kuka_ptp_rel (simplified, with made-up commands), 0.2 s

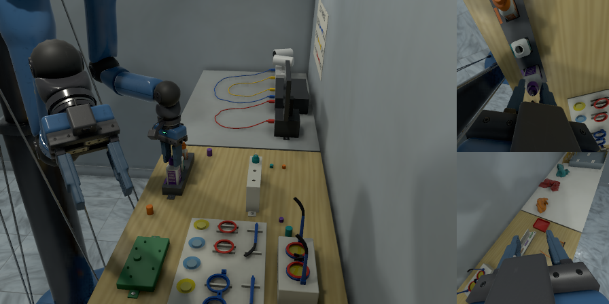R joints 52 3 142 -1 -91 0, 354 -572 445, 49 -65 -58, -80 -60 0, 54. L joints -36 -18 113 0 -96 97, 277 75 109, 0 1 -100, 87 -49 -1, 33. Torso joints 831. Base. Camera 575 -1009 766, -10 86 -49, 99 11 0

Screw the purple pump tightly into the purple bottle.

L: GRIP(19.5)
